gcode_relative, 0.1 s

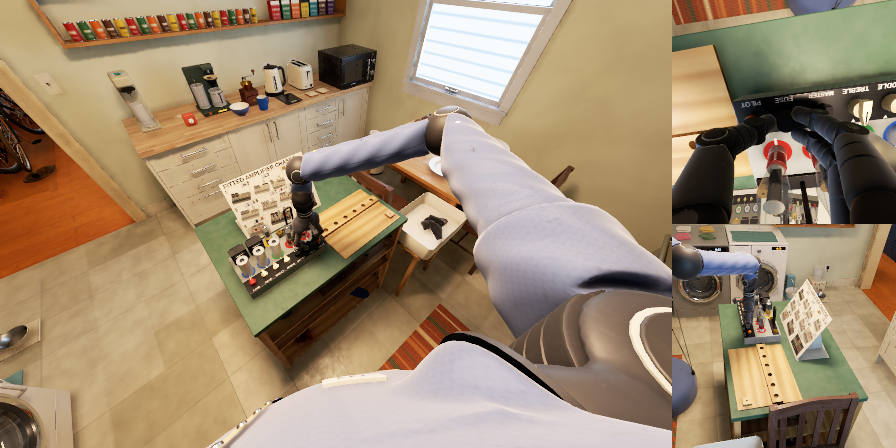R 727 -73 941, 0 0 -100, -21 98 0, 19, tips 0 -22 177, 15 19 178, -15 21 178. Base. Head -17 49. Camera 149 -13 1723, 62 -20 -76, -29 -96 1

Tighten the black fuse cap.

G91 G1 X0.3 Y0.6 Z-0.1 A-0.1 B0.1 C10.7 S30.0
M100 (thumb) 0.0 -1.1 0.0
M100 (index) 0.0 2.5 0.0
